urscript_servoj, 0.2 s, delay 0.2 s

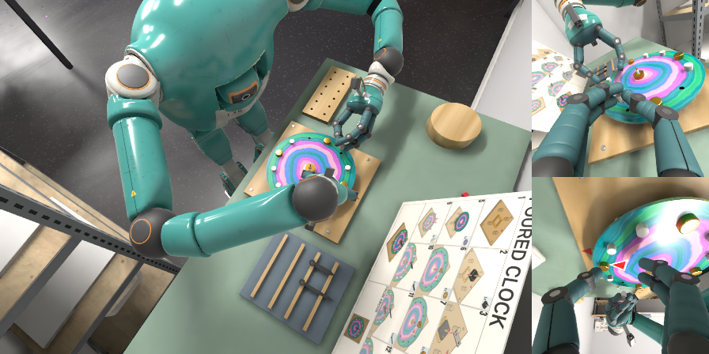R joints 97 52 -50 93 -72 87 37, 496 -39 927, -21 46 -86, -90 -43 -1, 50, tips 0 -34 145, 12 33 147, -12 33 147. L joints 40 65 -19 128 -72 31 -161, 441 67 931, 26 -94 -21, -87 -13 -48, 0, tips 0 10 145, 12 -4 145, -12 -11 147. Torso joints 387. Base. Camera 654 -289 1594, -37 22 -90, 66 74 -10
servoj([1.6854, 0.9089, -0.8713, 1.6214, -1.2615, 1.5229, 0.6428]) # right
rq_move(154) # right
set_thumb([0.000, -0.034, 0.145]) # right
set_index([0.012, 0.033, 0.147]) # right
set_middle([-0.012, 0.033, 0.147]) # right
servoj([0.7055, 1.1426, -0.3319, 2.2339, -1.2515, 0.5478, -2.8087]) # left
rq_move(254) # left
set_thumb([0.000, 0.010, 0.145]) # left
set_index([0.012, -0.004, 0.145]) # left
set_middle([-0.012, -0.011, 0.147]) # left
set_torso([0.387])
set_base([0.000, 0.000, 0.0000])

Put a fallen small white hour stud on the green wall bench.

set_index([0.012, 0.033, 0.146]) # right
servoj([0.6877, 1.1259, -0.3448, 2.2190, -1.2615, 0.5502, -2.8362]) # left
rq_move(255) # left
set_thumb([0.000, 0.006, 0.143]) # left
set_middle([-0.012, -0.004, 0.144]) # left
